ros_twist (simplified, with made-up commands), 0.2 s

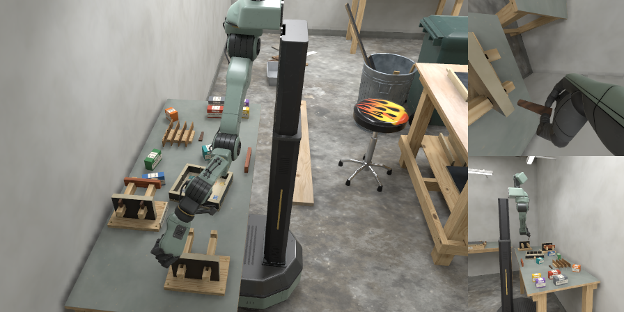R 281 695 201, 65 -13 -75, -8 97 -24, 6, tips 22 37 129, 25 72 131, 8 53 80, -13 50 71. Base. Camera -60 1459 1237, 10 -78 -62, -99 -12 0

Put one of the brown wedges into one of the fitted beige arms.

twist: {linear: {x: -0.023, y: -0.003, z: -0.035}, angular: {x: -0.08, y: -0.08, z: -0.09}}
gripper: {position: 0.000}
thumb: {thumb_x: 0.000, thumb_y: 0.000, thumb_z: 0.000}
index: {index_x: 0.000, index_y: 0.000, index_z: 0.000}
middle: {middle_x: 0.000, middle_y: 0.000, middle_z: 0.000}
ring: {ring_x: 0.000, ring_y: 0.000, ring_z: 0.000}
cmd_vel: {linear: {x: 0.000, y: 0.000}, angular: {z: 0.00}}
